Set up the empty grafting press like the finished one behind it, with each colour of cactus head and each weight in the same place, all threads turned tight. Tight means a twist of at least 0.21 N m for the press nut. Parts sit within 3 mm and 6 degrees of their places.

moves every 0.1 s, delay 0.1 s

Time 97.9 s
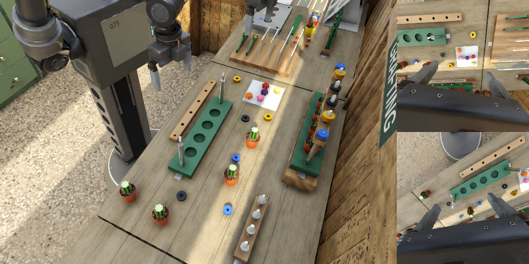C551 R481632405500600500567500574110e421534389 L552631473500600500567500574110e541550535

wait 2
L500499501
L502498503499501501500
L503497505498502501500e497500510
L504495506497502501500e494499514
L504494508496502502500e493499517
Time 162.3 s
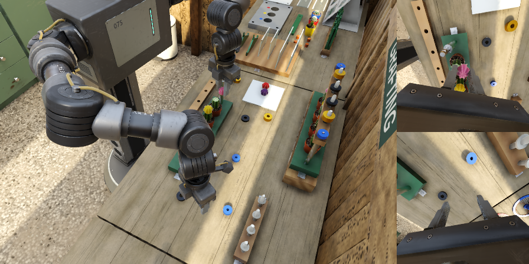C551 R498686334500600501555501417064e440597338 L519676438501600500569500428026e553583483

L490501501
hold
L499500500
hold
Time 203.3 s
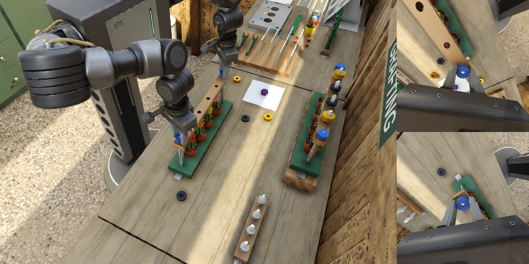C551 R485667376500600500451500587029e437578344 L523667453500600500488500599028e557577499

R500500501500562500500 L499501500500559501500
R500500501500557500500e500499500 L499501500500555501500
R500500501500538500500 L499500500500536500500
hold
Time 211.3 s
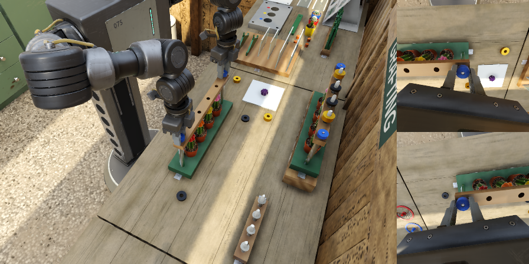C551 R485667376499600499534501594029e438578344 L523668453500600500566500575027e557578499

hold
hold
hold
R500500500500495500500 L500500501500496500500
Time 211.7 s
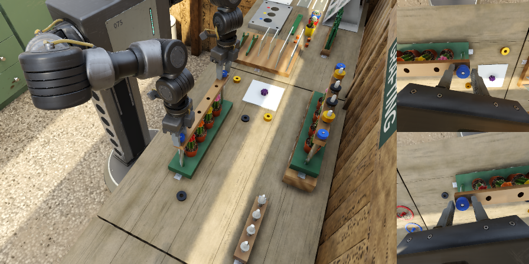C551 R485667376500600499535500594040e438578343 L523668452500600500566500575039e557578499

R500500500500476500500 L500500501500477500500e499498501
R500500500500455500500e499495502 L500500500500456500500
R500500500500444500500 L499500500500444500500
R500500500500441500500 L499500500500441500500
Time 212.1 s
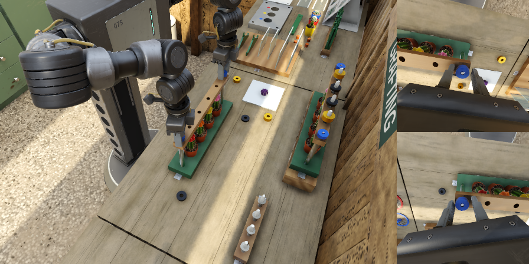C551 R486667376500600500492500600040e437577344 L523668453500600500529500596039e557578499

R499500500500441500500e499494503 L500500500500441500500e500499501
R500500500500442500500 L500500500500442500500
R500500500500442500500 L500499500500441500500
R500500500500442500500e500495503 L500500500500441500500e500499501
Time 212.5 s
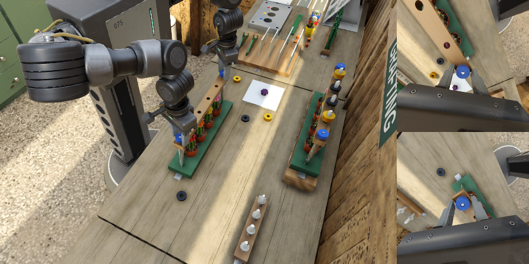C551 R485668376500600500420500560040e437575345 L523668453500600500447500585039e557578499

R500499500500442500500 L500500500500442500500
R500499500500441500500 L500500500500442500500
R500500500500441500500e500495503 L500500500500442500500
R500500501500442500500 L500500500500442499500e500498500
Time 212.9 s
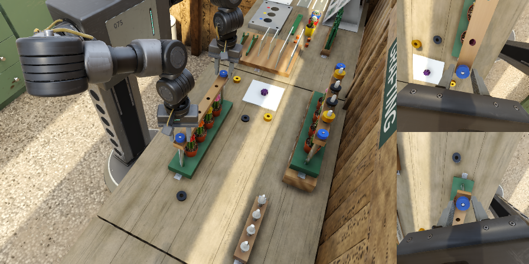C551 R485667376500600500402500480040e437573346 L523668453499600500402499517039e557578499

R500500501500441500500 L500500500500441499500
R499500500500442499500 L499499500500442500500
R499500500501441499500e499494503 L499500500500441500500e499498501
R500500500500441500500 L500500500500441500500
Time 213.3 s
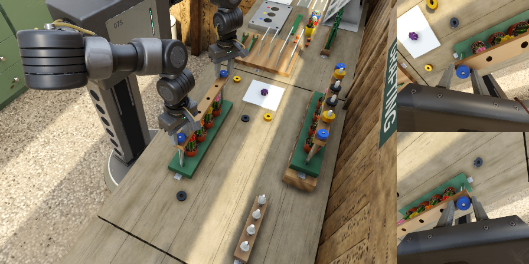C551 R485668376500600500450500414040e437571347 L523668453500600500422500438039e557577499

R500499500500442500500 L500500500500442500500
R500500500500442500500 L500500501500442500500
R500500500500442500500e500494504 L500500500500442500500e499498500
R500500500500442500500 L500500500500442500500
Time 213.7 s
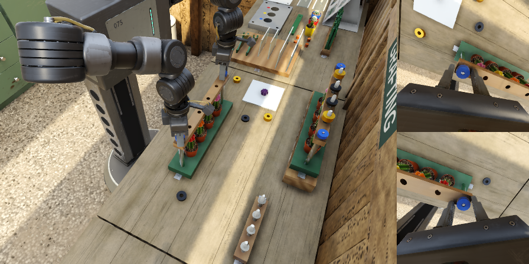C551 R485668376500600500531500405040e437569349 L523668453500600500495500400039e557577499

R500499500500441500500 L500499500500441500500
R500500500500441500500e500494504 L500500501500441500500e499499500
R500500500501442500500 L500500500500442500500
R499500500501441500500 L499500500500441500500
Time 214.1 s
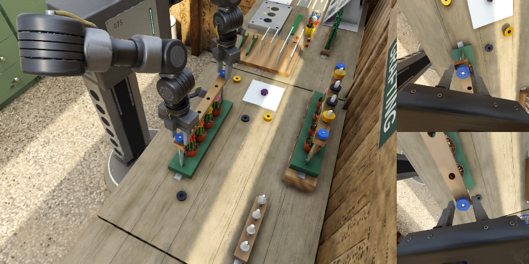C551 R485668376500600500592500461040e438567351 L523668453500600500571500430039e557577499

R500500500500442499500e500493505 L499500500500441501500
R500500500500445499460 L500500500500445501461
R500499500500465500500 L500500500500465500500
L500500500
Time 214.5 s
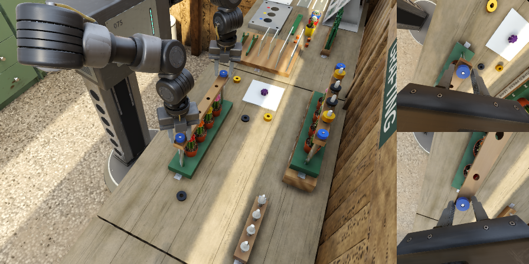C551 R485668376500600500593500538040e438565352 L523668453500600500600500502037e557578499

R500500500500498500500
hold
hold
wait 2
R500500500500524500500 L500500500500523500500e498497500
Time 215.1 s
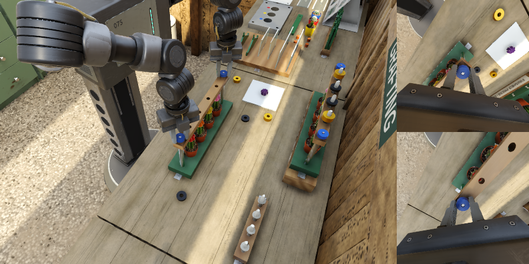C551 R485667376500600500591500542029e438564352 L523668453500600500600500506028e557578499

R500500500500547500500 L500500500500547500500
R500501500500558500500 L500500500500558500500
R500501500500559500500e500505497 L500500500500559500500e500500500
R500501500500558500500 L499500500500558500500
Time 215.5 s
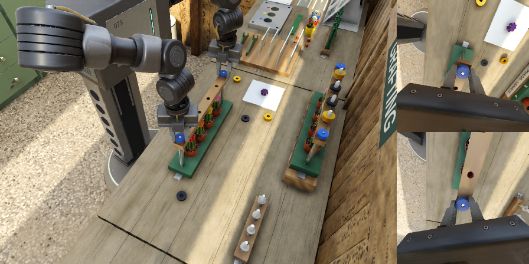C551 R485667376500600500598500480029e437567351 L523668453500600500584500446028e557577499

R500501500500559500500 L499500500500559500500
R500501500500559500500 L499500500500559500500e500499499
R500501500500559500500 L499500500500559500500
R499501501500558500500e501504498 L499500500500558500500
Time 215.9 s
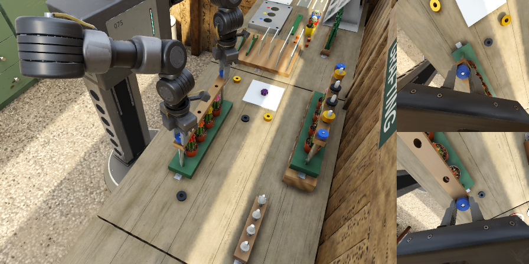C551 R485667376500600500550500413029e437569349 L523668453500600500515500401028e557577499

R499501501500558500500 L499500500500559500500
R499501501500558501500 L499500500500558500500e499499500
R499501501500558501500 L499500500500558500500
R499501501500559500500e500505497 L499500501500559500500
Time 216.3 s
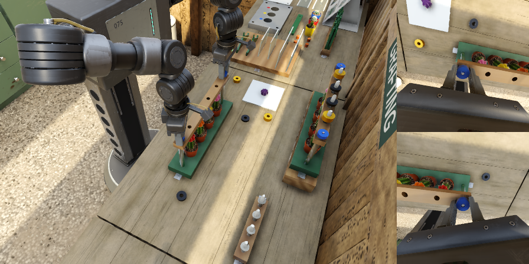C551 R485667376500600500469500405029e437571347 L523668452500600500436500423028e557577499

R499501501500558500500 L499500501500559500500
R500501502500558500500 L499500501500559500500
R500501502500558500500e501505497 L500500501500558500500e500499500
R500501502500559500500 L500500501500559500500
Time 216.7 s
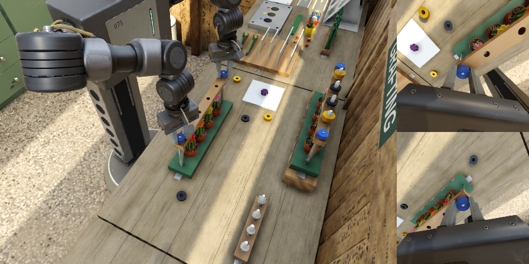C551 R485668376500600500408500460029e437573346 L523668452500600500400500497028e557578499

R500501502500559500500 L500500501500559500500
R500501502501559500500e500505497 L500500501500559500500e500499500
R500501502501558500500 L500500501500558500500
R500501502500558500500 L500500501500558500500
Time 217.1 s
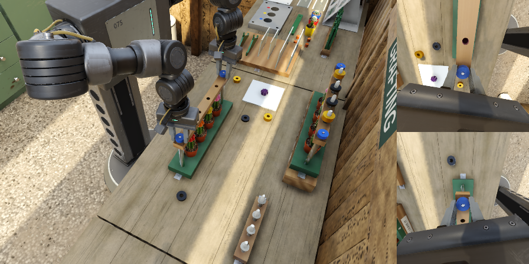C551 R485668376500600500410500543029e437575345 L523668452500600500432500573028e557578499

R501501502500558500500 L500500500500558500500e500500500
R501501502500559500500e501504498 L500500500500559500500
R501501502500559500500 L500500500500559500500
R501501501500558500500 L500500500500559500500
